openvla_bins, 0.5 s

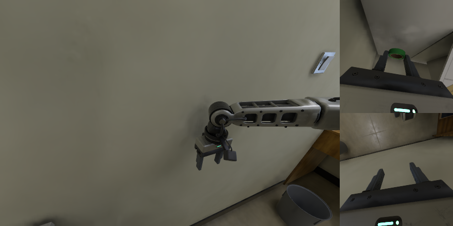R 144 187 425, 0 88 47, -95 15 -29, 70. L -793 419 164, -61 78 17, 33 44 -83, 43. Base. Camera 1281, 0 -88 -47

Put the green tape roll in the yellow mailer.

128 128 128 128 128 128 163 196 89 133 128 129 128 89 128 128 128
